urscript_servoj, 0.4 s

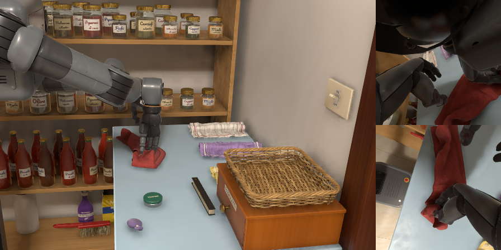R joints 65 -4 -84 63 67 -88 11, 417 122 40, -23 -72 -66, 21 62 -76, 1, tips 17 40 122, 24 58 124, 6 58 125, -13 52 121. L joints -22 35 -15 132 3 -63 36, 438 277 103, 9 0 -100, -99 -8 -9, 49, tips 16 -14 123, 27 -80 124, 6 -80 124, -16 -80 121. Torso joints 689. Base. Camera 341 -1144 630, 17 92 -36, 99 -16 4
servoj([1.1422, -0.0776, -1.4596, 1.0976, 1.1642, -1.5300, 0.1849]) # right
rq_move(252) # right
set_thumb([0.017, 0.040, 0.122]) # right
set_index([0.024, 0.058, 0.124]) # right
set_middle([0.006, 0.058, 0.125]) # right
set_ring([-0.013, 0.052, 0.121]) # right
servoj([-0.3873, 0.6064, -0.2668, 2.3101, 0.0567, -1.0935, 0.6250]) # left
rq_move(124) # left
set_thumb([0.016, -0.014, 0.123]) # left
set_index([0.027, -0.080, 0.124]) # left
set_middle([0.006, -0.080, 0.124]) # left
set_ring([-0.016, -0.080, 0.121]) # left
set_torso([0.689])
set_base([0.000, 0.000, 0.0000])

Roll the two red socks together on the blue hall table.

servoj([1.1541, -0.1022, -1.4673, 1.0553, 1.1812, -1.5287, 0.1758]) # right
rq_move(255) # right
set_thumb([0.021, 0.067, 0.109]) # right
set_index([0.023, 0.040, 0.117]) # right
set_middle([0.006, 0.048, 0.120]) # right
set_ring([-0.013, 0.053, 0.121]) # right
servoj([-0.3877, 0.6074, -0.2650, 2.3108, 0.0597, -1.0930, 0.6243]) # left
set_index([0.026, -0.079, 0.124]) # left
set_ring([-0.015, -0.080, 0.121]) # left
